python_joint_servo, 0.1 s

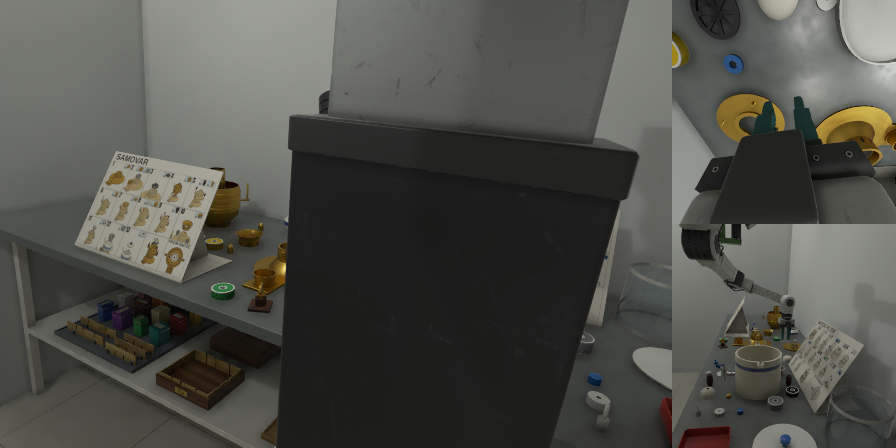R joints -81 71 104 67 -78 -71 93, 730 360 101, -1 0 -100, -99 -11 1, 28. Torso joints 508. Base. Camera -372 -53 469, 86 42 -28, 46 -89 9
arm.servo_j([-1.406, 1.248, 1.812, 1.167, -1.355, -1.236, 1.621])
arm.gripper.move(0.028)
torso.move(0.508)
base.move(0.000, 0.000, 0.000)

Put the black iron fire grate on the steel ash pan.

arm.servo_j([-1.294, 1.224, 1.786, 1.130, -1.337, -1.239, 1.580])
